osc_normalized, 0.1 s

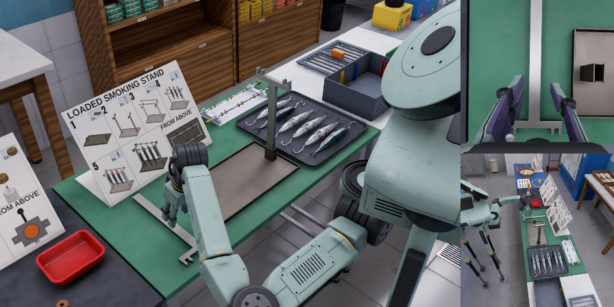R 678 115 74, 32 -10 -94, -25 -97 2, 44. Base. Camera 100 786 947, 41 -67 -61, -86 -50 -2

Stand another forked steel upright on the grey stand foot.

[0.004, 0.005, -0.014, 0.009, -0.005, -0.003, 0.27, 0.000, 0.000, 0.000]
